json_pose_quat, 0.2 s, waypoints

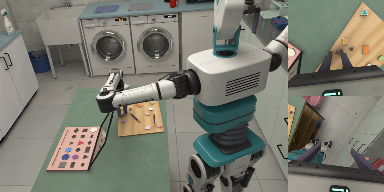R 315 -307 392, 0 0 -100, 0 -100 0, 128. L 423 413 27, 0 0 -100, 42 -91 0, 35. Base. Camera -816 691 963, 79 -27 -55, -37 -92 -8
{"right": {"position": [0.315, -0.307, 0.392], "rotation": [0.000, -1.000, 0.000, 0.000], "gripper": 0.128}, "left": {"position": [0.423, 0.413, 0.027], "rotation": [0.000, 0.977, 0.214, -0.002], "gripper": 0.035}, "base": [0.000, 0.000, 0.000]}

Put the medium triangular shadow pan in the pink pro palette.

{"left": {"position": [0.423, 0.413, 0.025], "rotation": [0.001, 0.977, 0.214, -0.002]}}
